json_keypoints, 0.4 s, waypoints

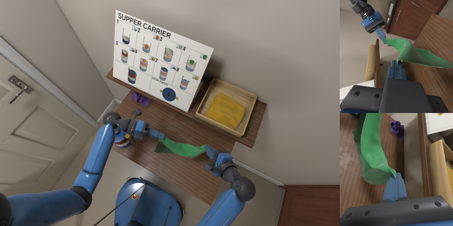R 508 -145 302, 49 59 -64, 71 16 69, 2. L 457 65 309, 23 -92 -31, -19 27 -94, 2. Base. Camera 293 -51 1037, 36 17 -92, 47 -88 2
{"right": {"points": [449.6, -215.8, 379.7, 500.2, -146.8, 294.9, 515.7, -143.2, 309.8]}, "left": {"points": [429.2, 175.9, 346.9, 454.7, 68.3, 298.9, 458.9, 62.4, 319.4]}, "base": [0.0, 0.0, 0.000]}

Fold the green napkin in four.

{"right": {"points": [451.0, -215.5, 401.1, 504.7, -152.8, 313.3, 517.8, -144.4, 330.3]}, "left": {"points": [425.2, 161.2, 314.1, 452.7, 52.9, 268.9, 459.3, 48.0, 290.3]}, "base": [0.1, 0.0, 0.000]}
